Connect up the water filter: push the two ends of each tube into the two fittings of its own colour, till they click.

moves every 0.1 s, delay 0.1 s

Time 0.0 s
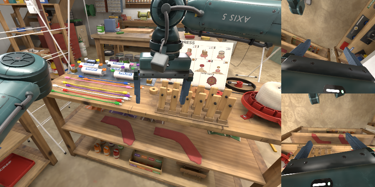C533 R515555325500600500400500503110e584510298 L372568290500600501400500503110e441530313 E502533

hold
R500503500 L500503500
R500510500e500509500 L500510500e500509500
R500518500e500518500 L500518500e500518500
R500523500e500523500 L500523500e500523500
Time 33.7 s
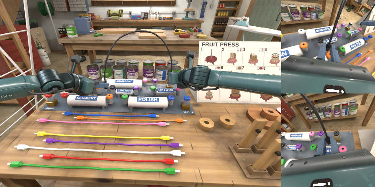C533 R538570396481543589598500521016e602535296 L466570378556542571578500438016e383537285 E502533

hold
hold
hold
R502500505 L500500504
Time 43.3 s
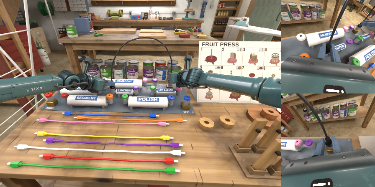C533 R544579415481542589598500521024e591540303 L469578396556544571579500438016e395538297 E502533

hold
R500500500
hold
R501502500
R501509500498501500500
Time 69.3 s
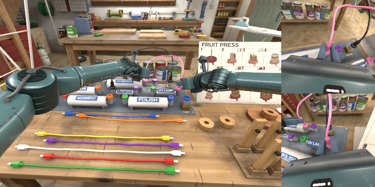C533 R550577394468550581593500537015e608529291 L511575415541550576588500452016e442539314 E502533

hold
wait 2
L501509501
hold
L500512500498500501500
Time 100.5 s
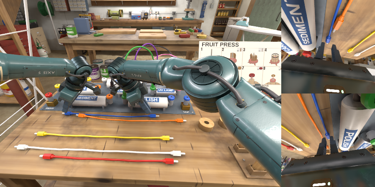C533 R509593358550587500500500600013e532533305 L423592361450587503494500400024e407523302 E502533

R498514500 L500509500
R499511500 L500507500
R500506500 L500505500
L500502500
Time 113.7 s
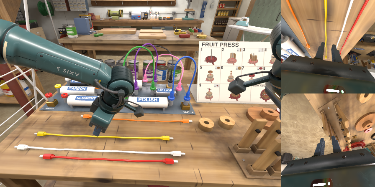C533 R586558297546588490524498597024e621504259 L464586325454588513475501403024e425503301 E502533

R504501496497498497500 L496502496
hold
L500501500499500500500
hold
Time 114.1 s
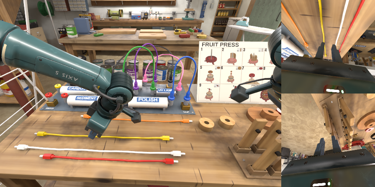C533 R587558296549586489522500597024e621504259 L463587324452587513474500403024e426503301 E502533

hold
hold
B500503502
B501509506
B502516510
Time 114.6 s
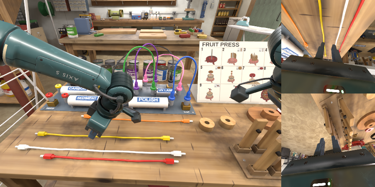C533 R587558296549587489522500597024e620504259 L463587324451586513474500403024e425503301 E502533

B503522514
B504527518
B505531521
B505534522
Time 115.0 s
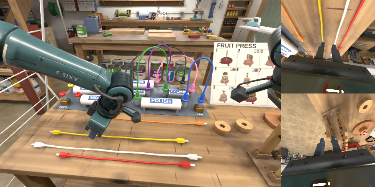C533 R587558296549586489522500597024e620504259 L463587324452587513474500403024e426503301 E502533

B505535523
B505536524
B505536524
B504535523
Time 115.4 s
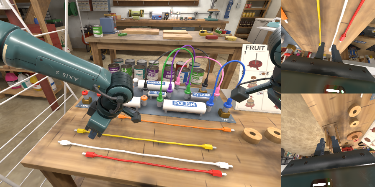C533 R587558296549586488522500597024e621504259 L463587324452587513474500403024e426503301 E502533

B504532521
B503528519
B503522515
B502517511
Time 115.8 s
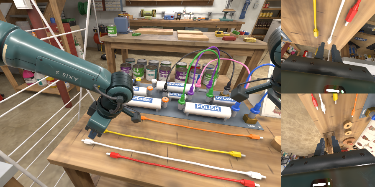C533 R587558296549586488522500597024e621504259 L463587324452587513474500403024e426503301 E502533

B502511507
hold
R501500500
hold
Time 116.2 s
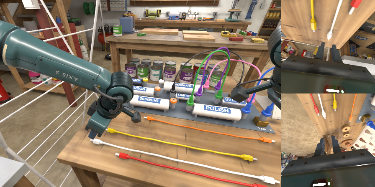C533 R587558296549586489522500597024e620504259 L463587324452587513474500403024e426503301 E502533

hold
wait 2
E498501
E482512
E455531
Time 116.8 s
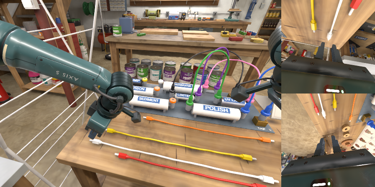C533 R586558297549586489522500598024e620504260 L463587324452587513474500403024e425503300 E502533

E428548
E418555
E430546
hold
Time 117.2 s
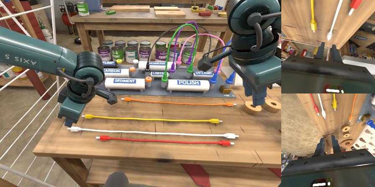C544 R565554319550586502495500600024e608500293 L438583312450587499502500400024e409499279 E486544

hold
hold
hold
hold
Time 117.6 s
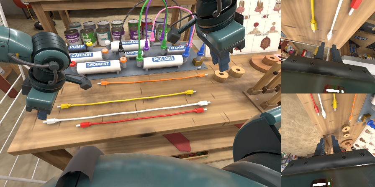C548 R555553326550586508484500599024e601499304 L430582306450587494512500401024e404498270 E480548

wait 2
R500504500
R501511500 L501500501
R501526500 L502497501
R502539499 L502494502
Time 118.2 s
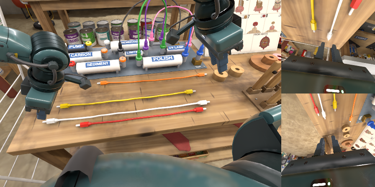C548 R555556326550586508484500599024e601501306 L430582306450587494512500401024e405498270 E480548

R502549499500501500500e499515512 L502495502
R502551499e496515513 L502498502500501500500
R502543499e497513511 L501503501
R502531499500500501500e498510507 L500506501
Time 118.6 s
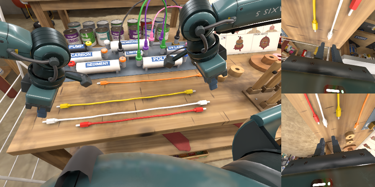C548 R556576326550586507485500599024e599507311 L431580307450587494511500401024e405497270 E480548

R501516499
R500506500
L500500500
hold
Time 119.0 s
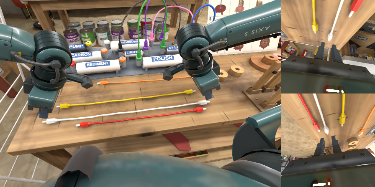C548 R557582326549587507485500599024e599509312 L431582307450587494511500401024e405498271 E480548

hold
R500506499e501508503 L500506499
R500513499e501515506 L499514497500499500500
R500520499e499516508 L498521497
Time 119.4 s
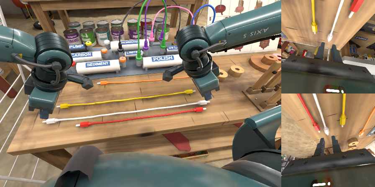C548 R557585326549587507485500599024e599512313 L431584306450587494512500401024e405499271 E480548

R500523499e498515508 L498523498
R500521499e498515507 L499520499
R500516499e499514505 L500516499
R500508500 L500509500
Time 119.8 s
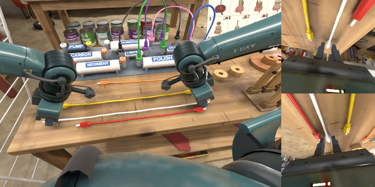C548 R557593325550586507485500599024e599518316 L430593306450587494512500401024e406503274 E480548

R499505499 L500504500
hold
R500503499
hold
hold
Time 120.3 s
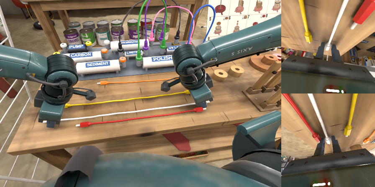C548 R557594326550586508485500599024e599518316 L430594306450587494512500401024e406504275 E480548

hold
R500502499500500500476 L500500500500500500476
hold
hold
hold
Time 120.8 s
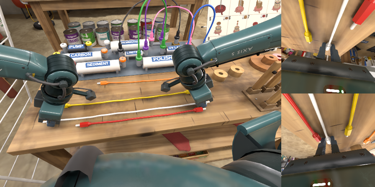C548 R557594325550586507485500599016e599518316 L430594306450587494512500401016e406504275 E480548

R499500501500500502500 L501499501500500499500
R499497501499500504500 L501496501501500497500
R497488500499500511500 L503487501502500490500
R494476499498500519500 L505476500503500481500
